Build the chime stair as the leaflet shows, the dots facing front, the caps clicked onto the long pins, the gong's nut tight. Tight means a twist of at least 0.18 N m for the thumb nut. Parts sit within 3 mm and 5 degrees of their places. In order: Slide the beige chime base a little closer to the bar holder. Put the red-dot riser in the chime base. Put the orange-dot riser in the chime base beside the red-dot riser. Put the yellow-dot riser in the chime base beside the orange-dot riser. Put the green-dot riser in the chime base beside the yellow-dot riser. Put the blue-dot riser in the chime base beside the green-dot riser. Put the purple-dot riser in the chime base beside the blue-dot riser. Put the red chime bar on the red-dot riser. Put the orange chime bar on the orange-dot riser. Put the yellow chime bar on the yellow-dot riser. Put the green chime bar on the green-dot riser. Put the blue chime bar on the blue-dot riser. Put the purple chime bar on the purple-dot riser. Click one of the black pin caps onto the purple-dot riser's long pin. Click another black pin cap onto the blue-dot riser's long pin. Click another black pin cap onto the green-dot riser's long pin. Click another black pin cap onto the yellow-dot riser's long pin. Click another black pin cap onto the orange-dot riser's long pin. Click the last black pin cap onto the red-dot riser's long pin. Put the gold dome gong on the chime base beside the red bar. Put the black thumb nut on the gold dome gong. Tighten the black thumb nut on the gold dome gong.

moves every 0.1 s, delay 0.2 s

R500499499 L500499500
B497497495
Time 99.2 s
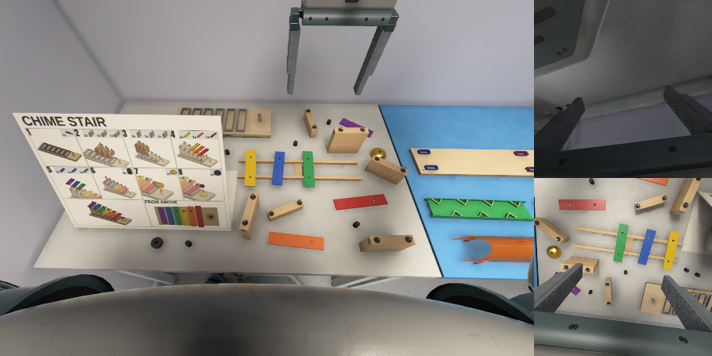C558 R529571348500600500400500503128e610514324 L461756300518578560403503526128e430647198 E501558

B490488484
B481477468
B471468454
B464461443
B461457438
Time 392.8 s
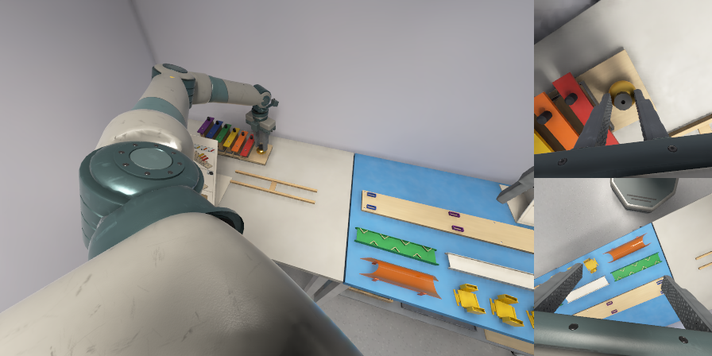C552 R605573282500600500438500578128e639515205 L493681434500600499579499439037e438575382 E551552

L500498499500430501500e505500501
L500498499500427501500
L500498499501426501500
L500499498501426500500
L500499498500426500500
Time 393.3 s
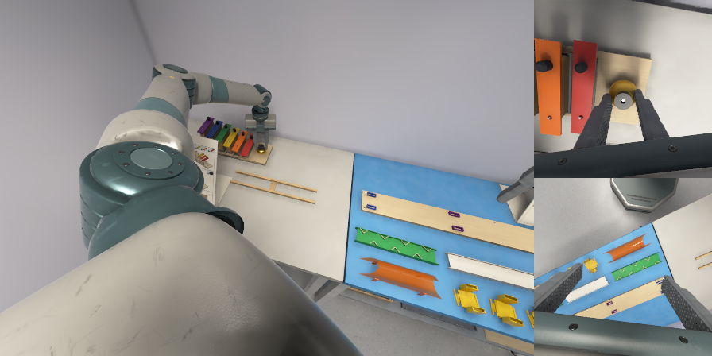C552 R605573282500600500438500578128e639515205 L493681435500600499598501519037e438575382 E551552

L500498498500425500500
L500498499500425501500e505500501
L500499499500425501500
L500498499500426501500
L500498499500426500500
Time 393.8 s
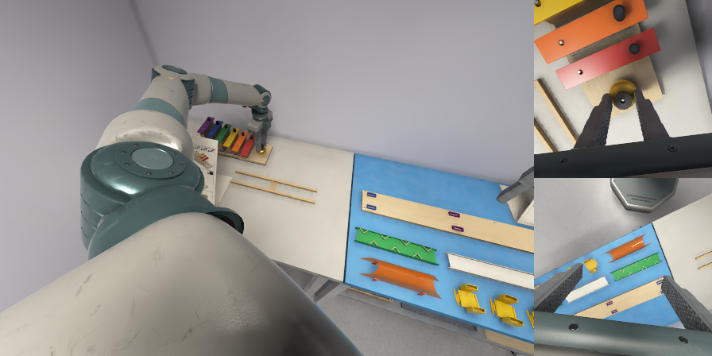C552 R605573282500600500438500578128e639515205 L493681434500600499534501594037e438575382 E551552

L500498498500426500500
L499499498500425500500e503501501
L499499498500425500500
L500498499500425500500
L500498499500426500500
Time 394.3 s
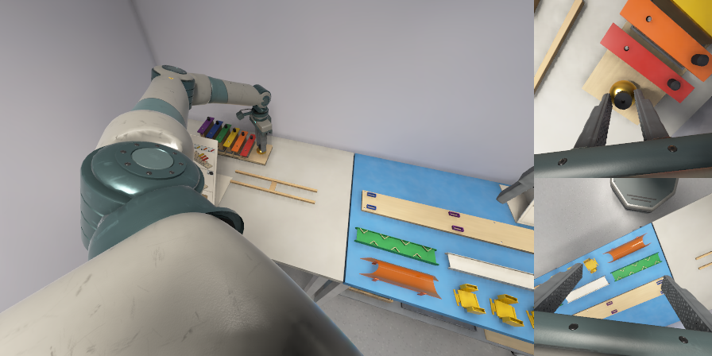C552 R605573282500600500438500578128e639515205 L493681434500600499437501578037e437575382 E551552

L500498499499426500500
L500499499499426500500e503501500
L500499499500425500500
L500498499500425501500
L500498498500425501500
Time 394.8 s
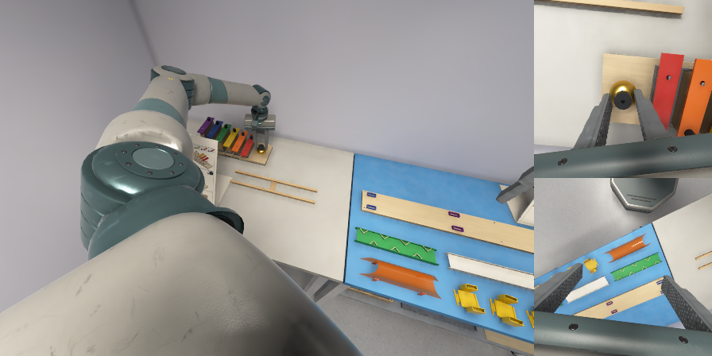C552 R605573282500600500438500578128e639515205 L493681434501600499401501487037e437575382 E551552

L500498498500426500500e503500501
L499499498500426500500
L499498499500426500500
L500498499500425500500
L500498499500428500500
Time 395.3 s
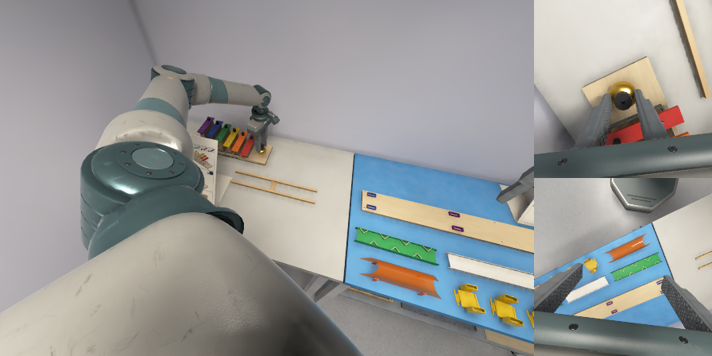C552 R605573282500600500438500578128e639515205 L493681434500600500460500408037e437575382 E551552

L500499498500446500500
hold
L500499499500487500500
L500498499500495500463
hold
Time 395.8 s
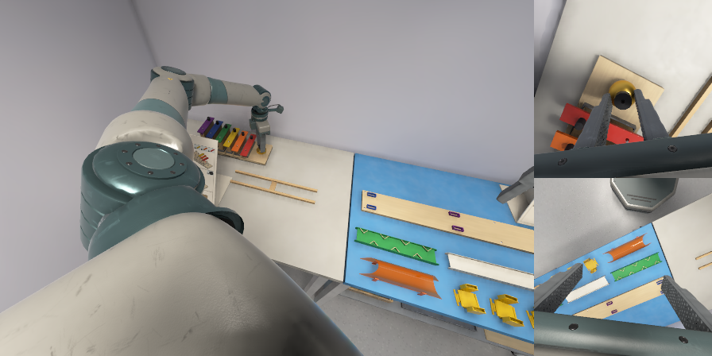C552 R605573282500600500438500578128e639515205 L493681434500600500535500406037e437576382 E551552

hold
hold
L500498499500503500500
L500498499500521500500e506499502
L500498499500543500500
